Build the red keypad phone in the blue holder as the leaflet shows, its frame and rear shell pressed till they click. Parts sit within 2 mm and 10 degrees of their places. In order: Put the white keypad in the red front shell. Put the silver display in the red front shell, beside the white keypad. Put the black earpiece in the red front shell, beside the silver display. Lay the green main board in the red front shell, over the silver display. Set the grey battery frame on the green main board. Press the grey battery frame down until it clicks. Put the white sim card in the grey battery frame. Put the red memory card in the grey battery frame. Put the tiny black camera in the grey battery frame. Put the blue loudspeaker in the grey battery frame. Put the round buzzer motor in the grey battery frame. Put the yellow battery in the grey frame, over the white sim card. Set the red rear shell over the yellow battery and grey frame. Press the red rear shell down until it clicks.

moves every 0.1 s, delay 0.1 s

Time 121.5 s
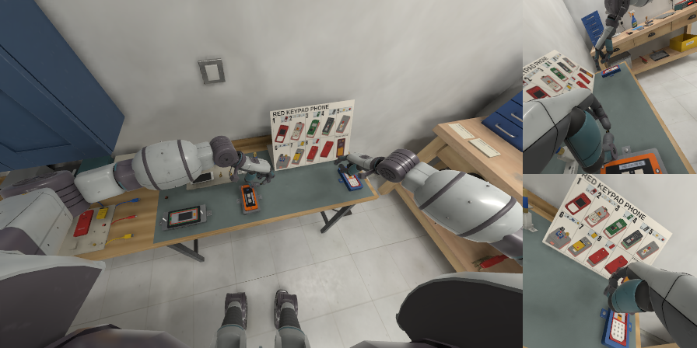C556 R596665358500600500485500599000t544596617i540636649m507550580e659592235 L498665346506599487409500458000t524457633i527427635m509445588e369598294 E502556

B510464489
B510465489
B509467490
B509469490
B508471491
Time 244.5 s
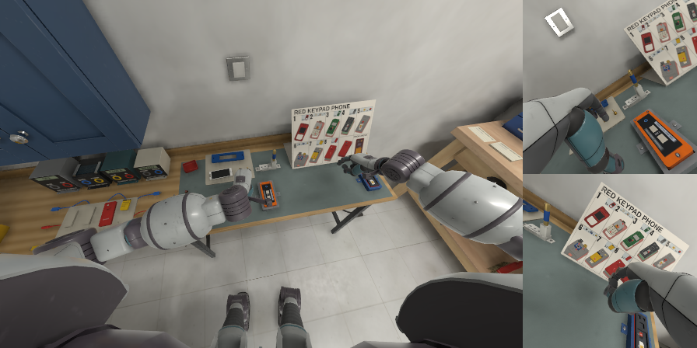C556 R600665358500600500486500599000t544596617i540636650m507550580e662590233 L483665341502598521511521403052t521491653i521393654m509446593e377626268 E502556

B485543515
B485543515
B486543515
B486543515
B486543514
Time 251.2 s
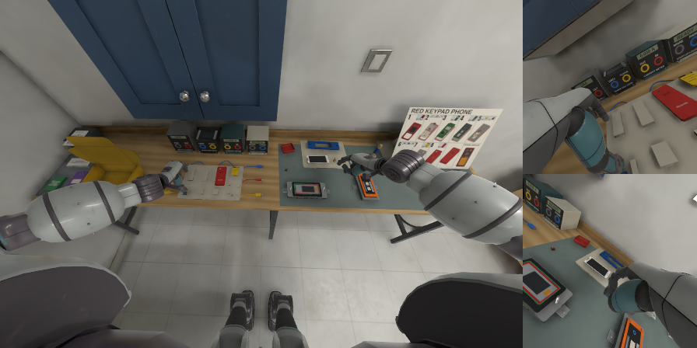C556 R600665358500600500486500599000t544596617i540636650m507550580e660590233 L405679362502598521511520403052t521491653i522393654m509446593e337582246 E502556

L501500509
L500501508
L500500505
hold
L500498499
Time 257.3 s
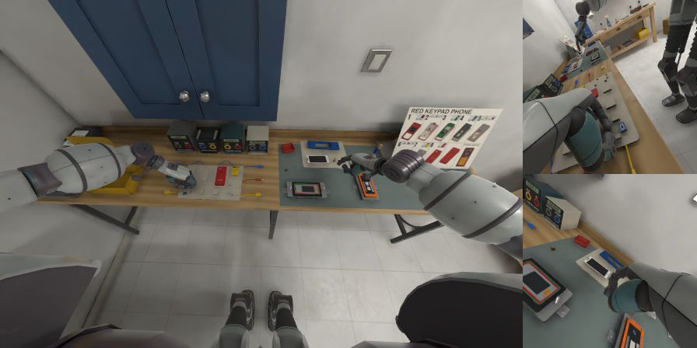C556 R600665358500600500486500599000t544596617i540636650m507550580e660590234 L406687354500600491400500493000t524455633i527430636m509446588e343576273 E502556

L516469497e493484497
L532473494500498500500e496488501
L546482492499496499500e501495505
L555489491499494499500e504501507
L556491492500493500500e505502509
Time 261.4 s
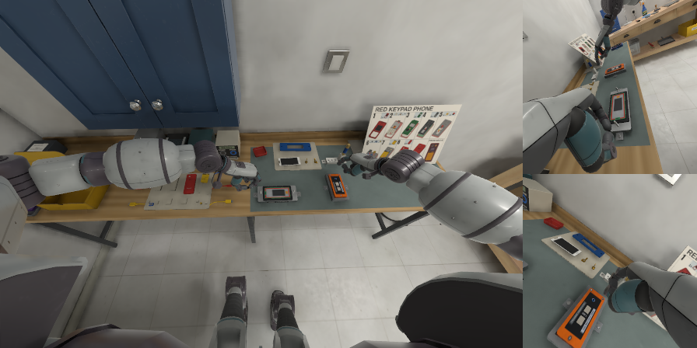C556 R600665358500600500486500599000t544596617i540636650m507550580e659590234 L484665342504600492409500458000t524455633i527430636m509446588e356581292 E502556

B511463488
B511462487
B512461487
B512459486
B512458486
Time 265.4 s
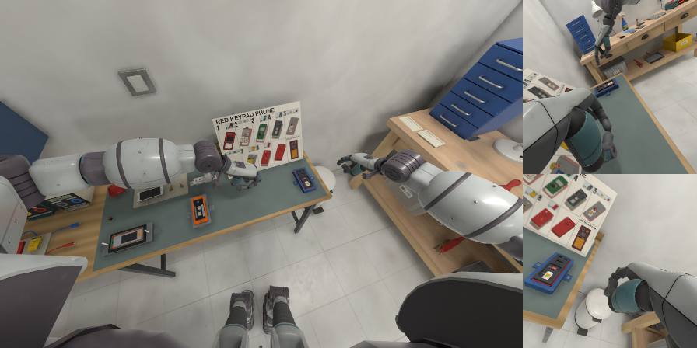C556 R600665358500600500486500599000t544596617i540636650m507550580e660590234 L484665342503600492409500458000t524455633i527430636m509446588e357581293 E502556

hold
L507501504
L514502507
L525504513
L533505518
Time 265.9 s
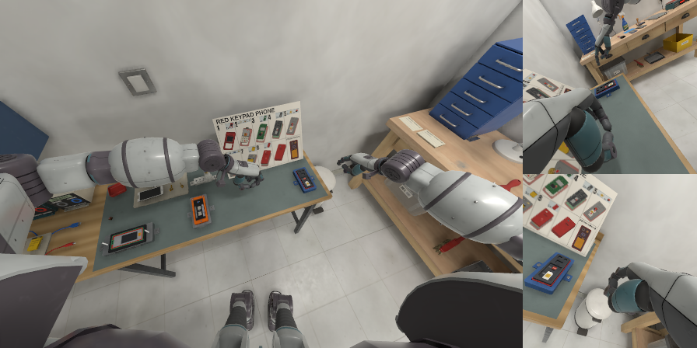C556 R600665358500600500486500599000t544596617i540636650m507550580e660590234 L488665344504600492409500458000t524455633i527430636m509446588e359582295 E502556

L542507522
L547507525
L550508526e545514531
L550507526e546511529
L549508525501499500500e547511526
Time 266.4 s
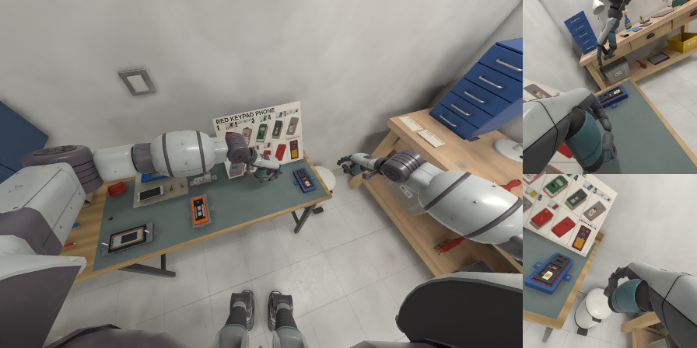C556 R600665358500600500486500599000t544596617i540636650m507550580e660590234 L510669356503600491409499458000t524455633i527430636m509446588e378589309 E502556

L549507526
L549508526
L549507526
L546507524
L541508522e543505514
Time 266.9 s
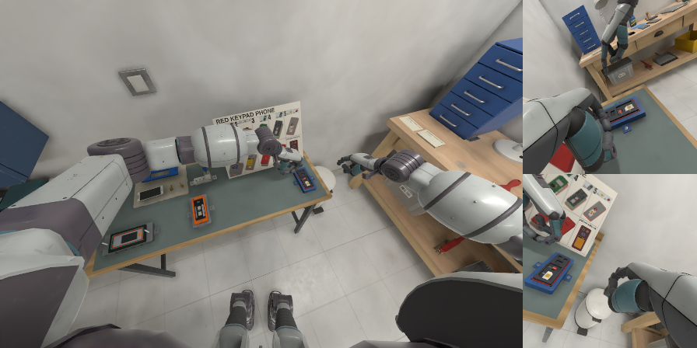C556 R600665358500600500486500599000t544596617i540636650m507550580e660590234 L535673369503600491409499458000t524455633i527430636m509446588e403595321 E502556

L532511517e535504510
L522514512
L511515506
L504512503
L500507501
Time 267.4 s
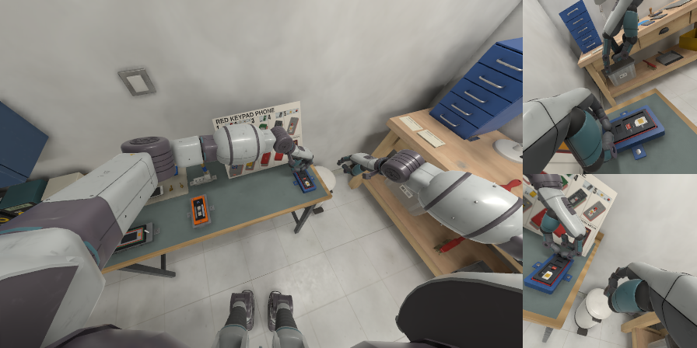C556 R600665358500600500486500599000t544596617i540636650m507550580e660590234 L547679375503600491409499458000t524455633i527430636m509446588e420598325 E502556

hold
hold
hold
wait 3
L500502500500499500500
L501505500
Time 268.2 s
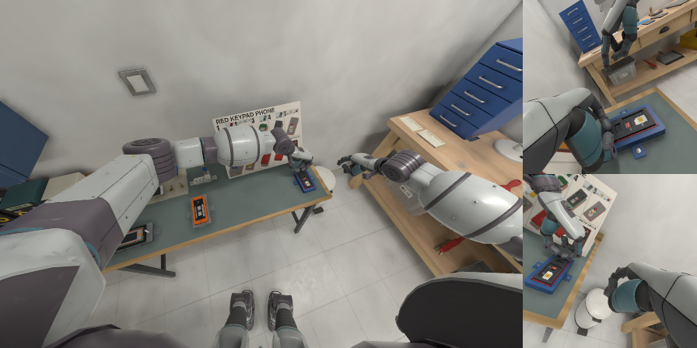C556 R600665358500600500486500599000t544596617i540636650m507550580e660590234 L547680376504600492409500457000t524455633i527430636m509446588e420599325 E502556

L501506499500499500500
L501504500t501499500
L500502500i500501500
Lt500501500i500499500
hold
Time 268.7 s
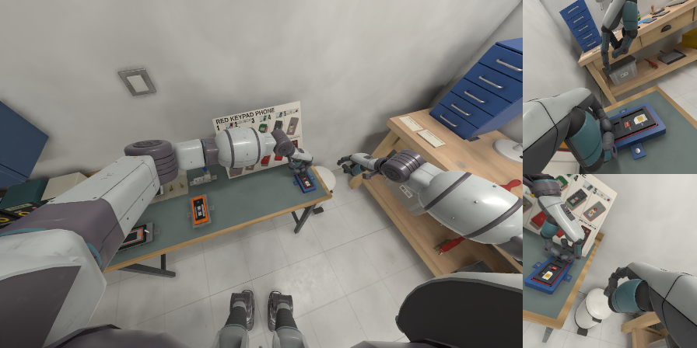C556 R600665358500600500486500599000t544596617i540636650m507550580e660590234 L547682376504600492410500456000t524455633i527430636m509446588e421600324 E502556

Lt500501500i500498500
Lt500502500i500498500
Lt500504500i499496500
Li499495501
hold
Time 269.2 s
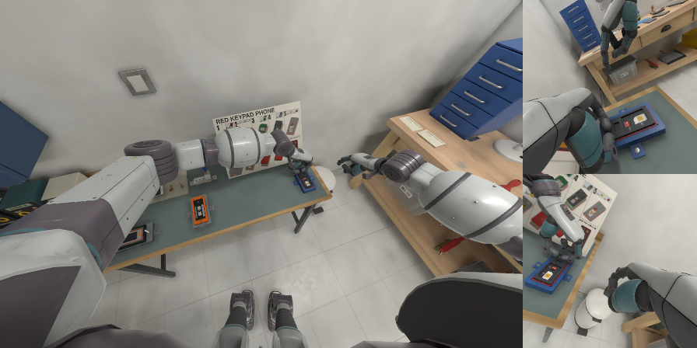C556 R600665358500600500486500599000t544596617i540636650m507550580e660590234 L547682376504600492410500456001t524458633i527427635m509446588e421600324 E502556

Li500497501
hold
Lt500499500
hold
Li499498501
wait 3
L500499500i499499501
L499493500
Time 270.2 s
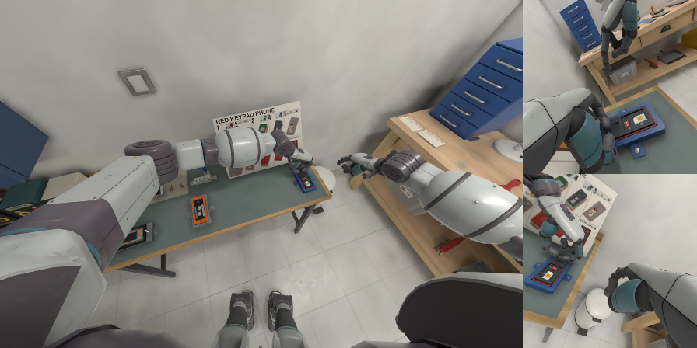C556 R600665358500600500486500599000t544596617i540636650m507550580e660590234 L547682376504600492410500456003t524459633i526425636m509446588e421600324 E502556

L496485498
L483481492500497500500i500500499m500500502
L468482484500494500500m500500503
L455487477500486500500
L449489473500477500500m500500502
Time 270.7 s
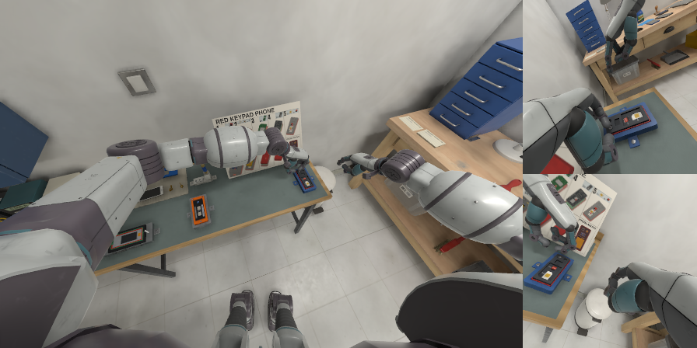C556 R600665358499600500486500599000t544596617i540636650m507550580e660590233 L538675371504600493413500451004t524459633i526424636m509446591e411598323 E502556

L447492471499469500500m500500502e447518461
L448493472499463501500i500501500e455522458
L451492474500460501500e465524457
L452493474500460501500e473524459
L451492474500460501500e478521462
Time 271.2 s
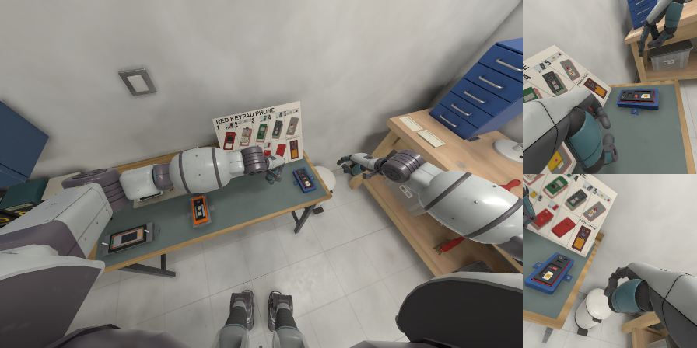C556 R600665358500600500486500599000t544596617i540636650m507550580e660590234 L513670358508600496455500411003t524459633i526424636m509446593e387607304 E502556

L450493473500461501500e482518466
L451494474500466502500e483513470
L454494476500472502500e483507474
L461494480499481502500e482501479
L468496483499488502500e482496483
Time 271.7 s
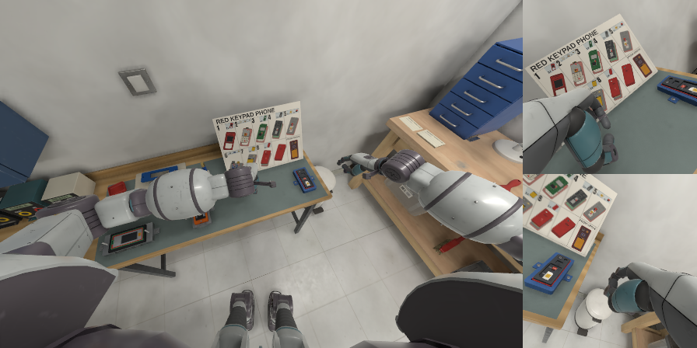C556 R600665358500600500486500599000t544596617i540636650m507550580e660590234 L489666345510599502512501401003t524459633i526425636m509446593e376614286 E502556

L477498488e485495488
L485499492500498501500e489495492
L493501495
hold
hold
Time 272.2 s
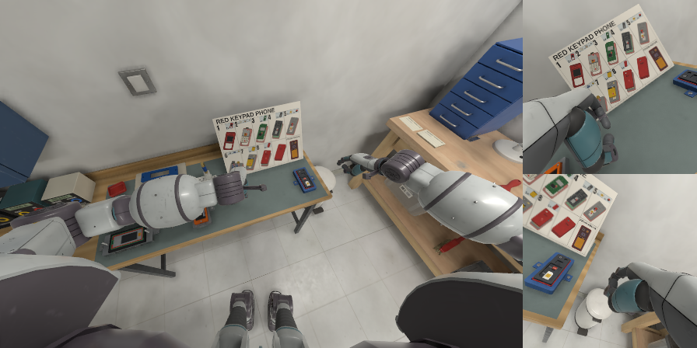C556 R600665358500600500486500599000t544596617i540636650m507550580e660590234 L480665340509600502519501402003t524459633i526425636m509446593e369612280 E502556

hold
L500500500
hold
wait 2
B499502501
B498505502
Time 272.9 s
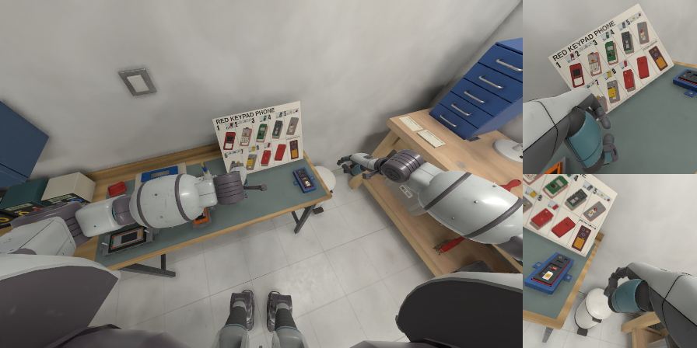C556 R600665358500600500486500599000t544596617i540636650m507550580e660590234 L480665340509600502519500402003t524459633i526425636m509446593e369612280 E502556

B498508503
B497510503
B496513504
B495515505
B495517507
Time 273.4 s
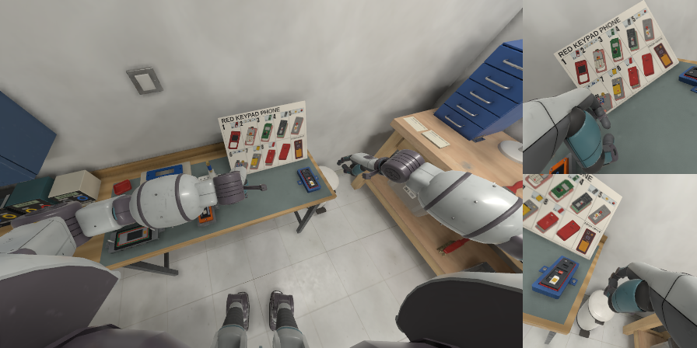C556 R600665358500600500486500599000t544596617i540636650m507550580e661590233 L480665340509600502519500402003t524459633i526425636m509446593e370612280 E502556

B494519508
B493522508
B492524508
L499500500 B492527509
B491529511
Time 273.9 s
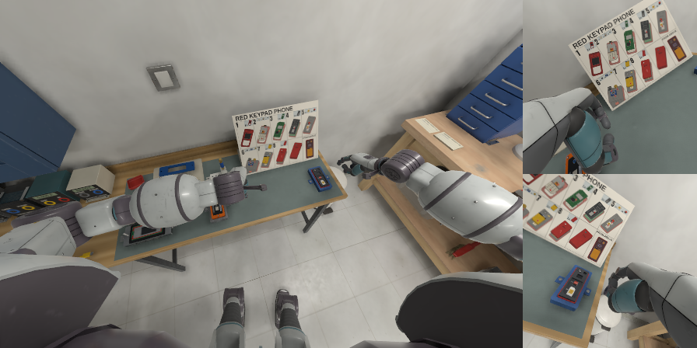C556 R600665358500600500486500599000t544596617i540636650m507550580e661590233 L480665340509600502519500402003t524459633i526425636m509446593e370612280 E502556

B491530511
B490532512
B489533512
B489535513
B488537513
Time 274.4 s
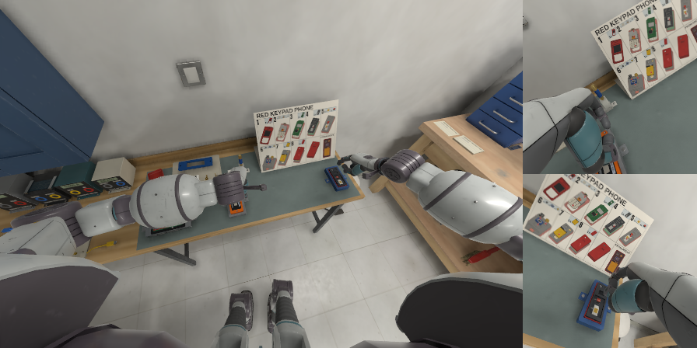C557 R600665358500600500486500599000t544596617i540636650m507550580e662590233 L480665340509600502519500402003t524459633i526425636m509446593e371612281 E502556

B488538514
B487539514
B487540515
B487541515
B487542515
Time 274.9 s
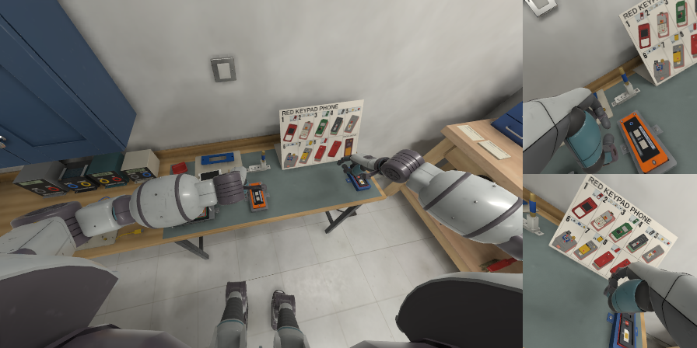C556 R600665358500600500486500599000t544596617i540636650m507550580e662590233 L480665340509600502519500402003t524459633i526425636m509446593e371612281 E502556

B487542515
B486543516
B486543516
B486543516
B486543516
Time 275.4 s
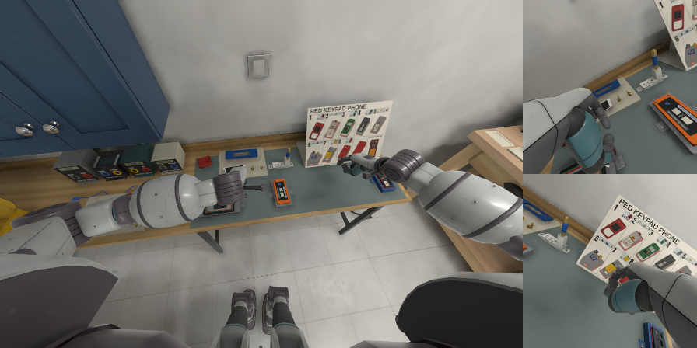C556 R600665358500600500486500599000t544596617i540636650m507550580e662590233 L480665340509600502519500402003t524459633i526425636m509446593e371612281 E502556

B486543516
B487543515
B487542515
B487541515
B487540515
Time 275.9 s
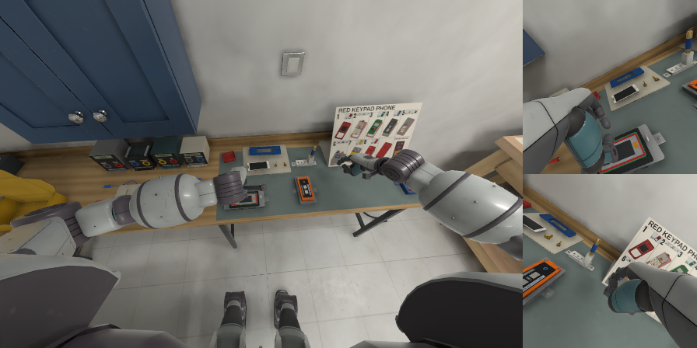C556 R600665358500600500486500599000t544596617i540636650m507550580e662590233 L480665340509600502519500402003t524459633i526425636m509446593e371612281 E502556

B487539514
B488538514
B488537514
B489536513
B489535513
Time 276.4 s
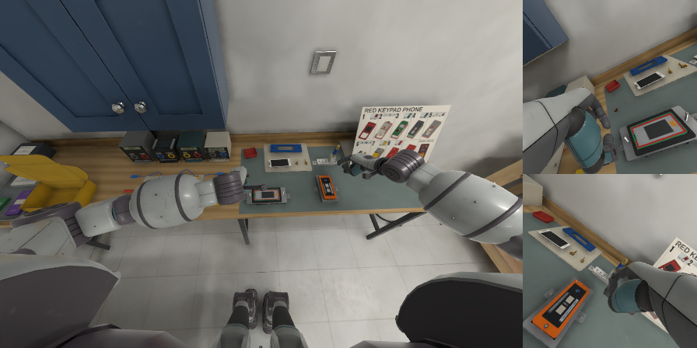C556 R600665358500600500486500599000t544596617i540636650m507550580e662590233 L480665340509600502519500402003t524459633i526425636m509446593e371612281 E502556

B490533512
B490531511
B491529510
B491527510
B492525509
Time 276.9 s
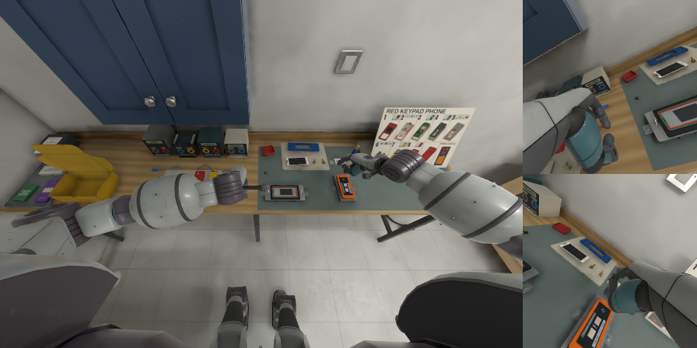C556 R600665358500600500486500599000t544596617i540636650m507550580e662590234 L480665340509600502519500402003t524459633i526425636m509446593e371612281 E502556

B493523508
B494520508
B494518507
B495516506
B496513505
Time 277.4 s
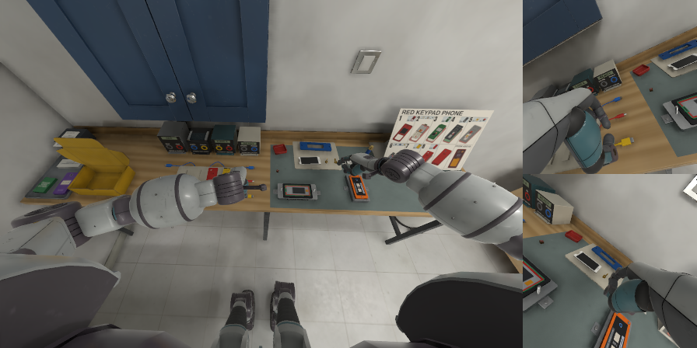C556 R600665358500600500486500599000t544596617i540636650m507550580e661590234 L480665340509600502519500402003t524459633i526425636m509446593e370612280 E502556

B497511504
B498508503
B498506502
hold
hold
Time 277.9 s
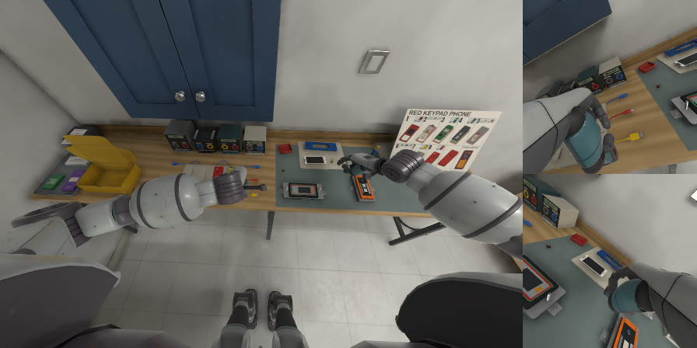C556 R600665358500600500486500599000t544596617i540636650m507550580e661590234 L480665340509600502519500402003t524459633i526425636m509446593e369612280 E502556

hold
hold
hold
hold
hold
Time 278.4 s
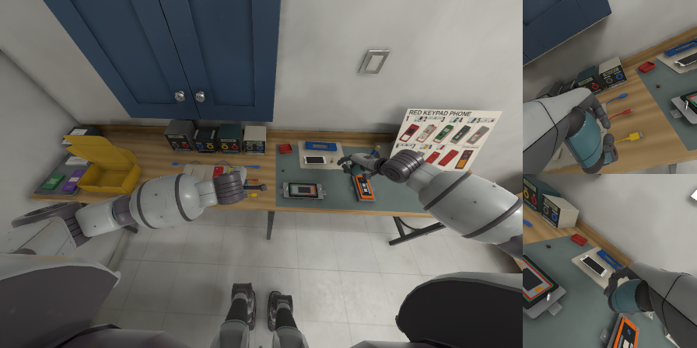C556 R600665358500600500486500599000t544596617i540636650m507550580e660590234 L480665340509600502519500402003t524459633i526425636m509446593e369612280 E502556

hold
hold
L493501501
L485502501
L473503502
L463505503
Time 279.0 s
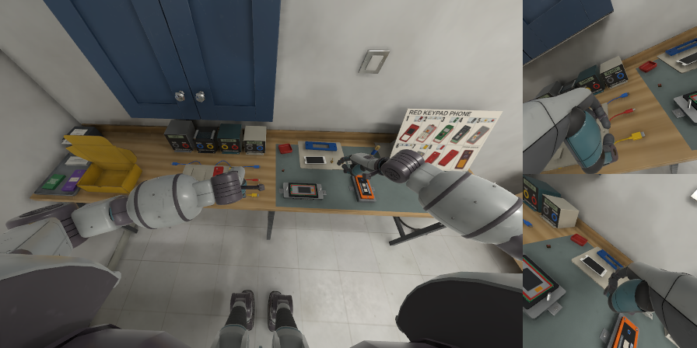C556 R600665358500600500486500599000t544596617i540636650m507550580e660590234 L477665341509600502519500402003t524459633i526425636m509446593e366611278 E502556

L454506504e464471478
L448506504e462465476
L445506505500501500500e463463473
L445507505e466463472
L445507505e469463473
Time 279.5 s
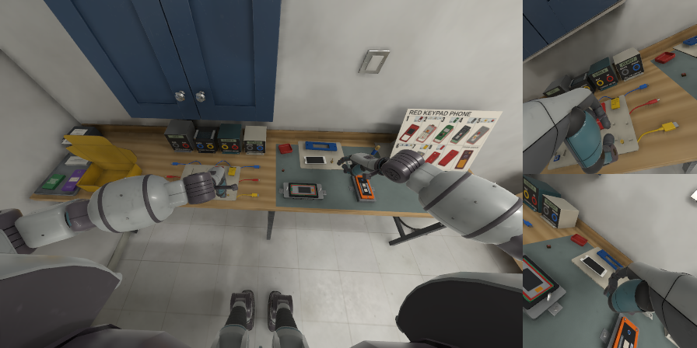C556 R600665358500600500486500599000t544596617i540636650m507550580e660590234 L455668342508600502518500402003t524459633i526425636m509446593e350596267 E502556

L445507504500501499500e473463474
L445507504e476464475
L445507505500501500500
L445507505
L446507505
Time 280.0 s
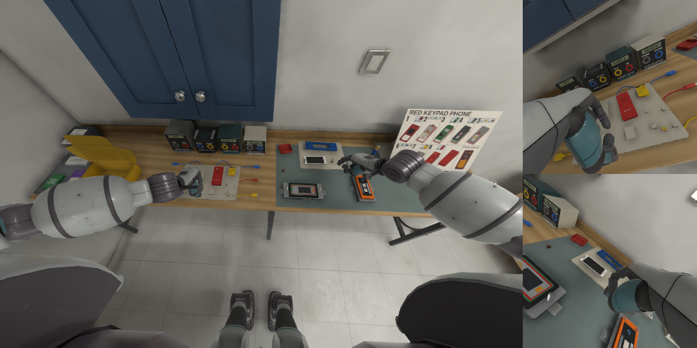C556 R600665358500600500486500599000t544596617i540636650m507550580e660590233 L427671344509600502516500401003t524459633i526425636m509446593e337578254 E502556

L450506504
L456507504
L465510503500501500500
L475513502
L486513501500500500500
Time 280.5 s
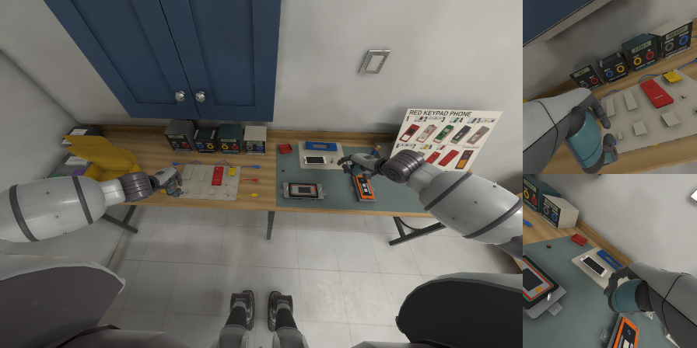C556 R600665358500600500486500599000t544596617i540636650m507550580e660590234 L403675346509600501515500401003t524459633i526425636m509446593e332566246 E502556

L494512501
L500507500
hold
hold
hold
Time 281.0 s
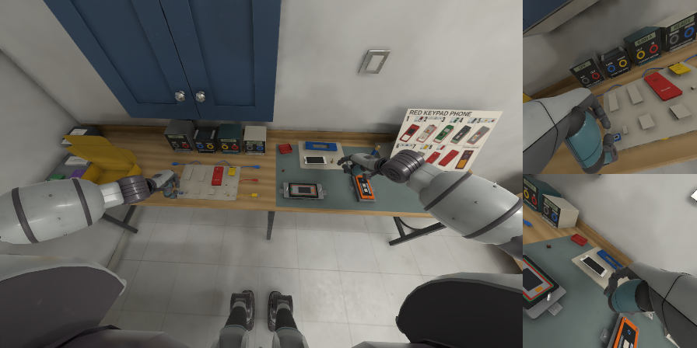C556 R600665358500600500486500599000t544596617i540636650m507550580e660590233 L399680346509600501515500401003t524459633i526425636m509446593e332567245 E502556

hold
L502505500
L504510500
L505515500
L504515501
L503513501
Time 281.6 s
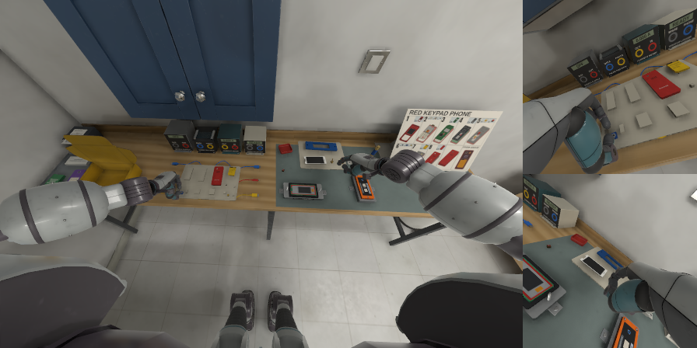C556 R600665358500600500486500599000t544596617i540636650m507550580e660590233 L401683346509600501515500401003t524459633i526425636m509446593e333570246 E502556

L501509500e502504504
L501505500
hold
hold
Lt500498500i500502500
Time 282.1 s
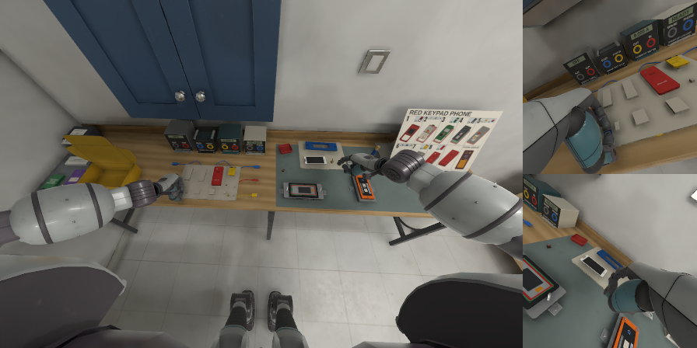C556 R600665358500600500486500599000t544596617i540636650m507550580e660590233 L402687347509600501515500401003t524459633i526425636m509446593e334573248 E502556

Lt500495500i501506500
hold
Lt500496500i501506500
Lt500500499i500502498
Lm500500498
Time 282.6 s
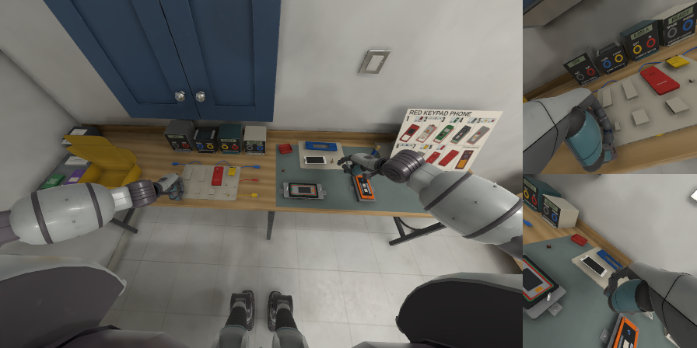C556 R600665358500600500486500599000t544596617i540636650m507550580e660590233 L402687347509600501515500401000t524456634i527429637m509446593e334573248 E502556

Lt501499498m500500497
Lm500500497
Li500501500m500500497
hold
hold
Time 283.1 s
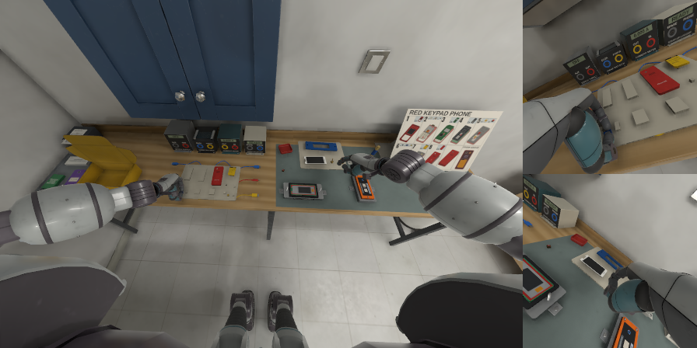C556 R600665358500600500486500599000t544596617i540636650m507550580e660590233 L402687347509600501515500401000t524457633i527429636m509446589e334573247 E502556

L500493500
L501484500
L507473500
L517468498
L534473497500499500500
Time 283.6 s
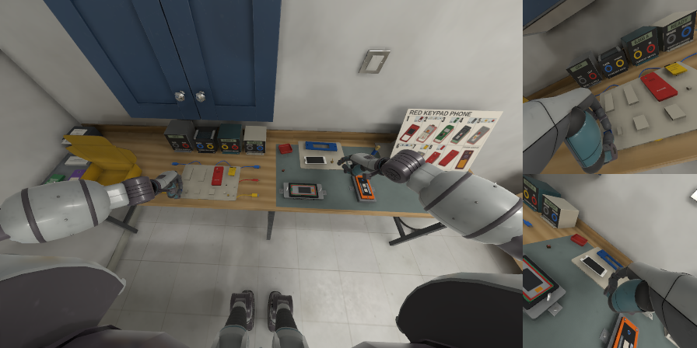C556 R600665358500600500486500599000t544596617i540636650m507550580e660590233 L404680346509600501515500401000t524457633i527429636m509446588e333570247 E502556

L548482497500497500500
L557491496499496500500e515531522
L558492496500494500500e519535525
L558492496500493500500e523539527
L558493495500492500500e528544528
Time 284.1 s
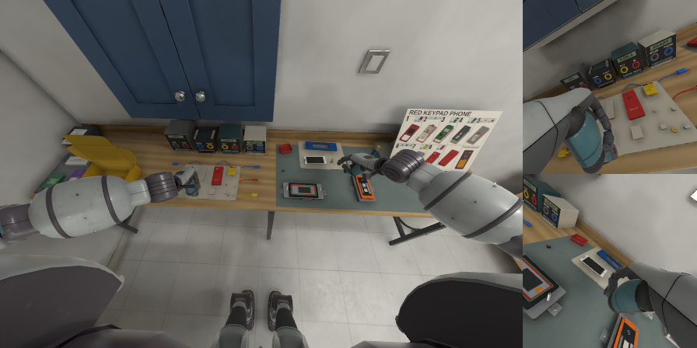C556 R600665358500600500486500599000t544596617i540636650m507550580e660590234 L428672345509600502522500403000t524457633i527429636m509446588e337579254 E502556

L558492496500492501500e533546530
L558492496500492501500e538546531
L559492496499492500500e543545531
L558493495499492500500e546543531
L554492496500494501500e546538529
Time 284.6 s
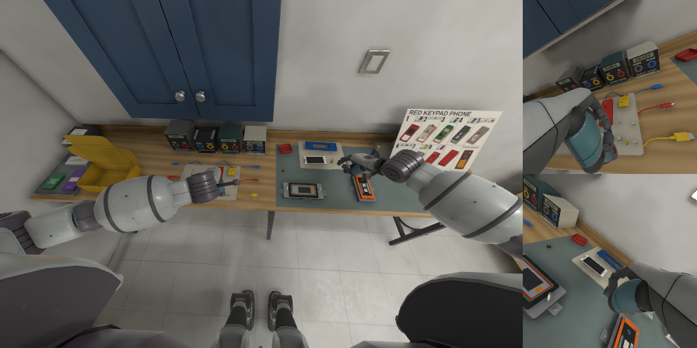C556 R600665358500600500486500599000t544596617i540636650m507550580e660590234 L458668343509600503536500407000t524457633i527429636m509446588e354601269 E502556

L549494496500496501500e544533526
L541495497500497501500e538526521
L534496497500498500500e531519516
L524497498
L515498499
